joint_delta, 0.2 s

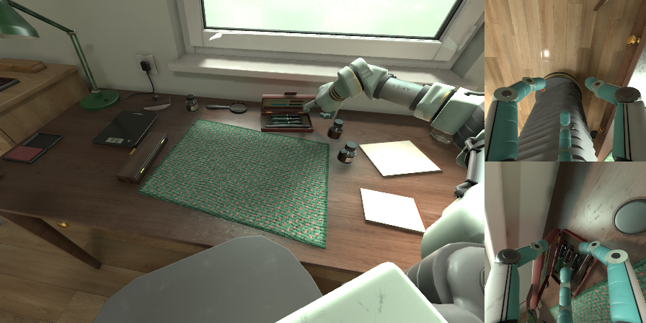R joints 88 72 -90 89 -135 65 47, 608 -545 845, 63 -19 -75, -56 56 -61, 53, tips 0 -39 149, 28 16 147, -27 16 146. L joints 99 82 -79 126 -126 134 -4, 325 404 901, 0 0 -100, 100 0 0, 71, tips 0 44 147, 37 -22 147, -37 -22 147. Torso joints 214. Base. Head -23 46. Camera 98 -32 1251, 64 -27 -72, -39 -92 0

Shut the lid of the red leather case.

R517458434601302645558499t500502495i499500499m501500499 L500500500500500500500501t500500499i501499500m499499500 B500500500
